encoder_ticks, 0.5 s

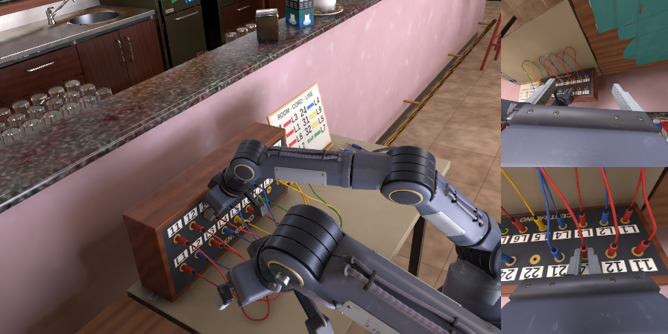R joints -60 60 -57 55 17 57 21, 632 74 175, 57 0 -82, 0 100 0, 12. L joints -21 -28 -17 91 -10 84 -32, 312 332 326, 53 -28 -80, 47 88 0, 110. Torso joints 323. Base. Camera 3 719 832, 53 -68 -51, -81 -57 -8
1363,2734,1394,2674,2238,2698,2282,12,1812,1729,1858,3085,1931,2999,1687,110,323,0,0,2048

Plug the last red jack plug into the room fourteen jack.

1361,2734,1393,2678,2236,2693,2282,26,1812,1729,1858,3085,1931,2999,1687,110,323,0,0,2048
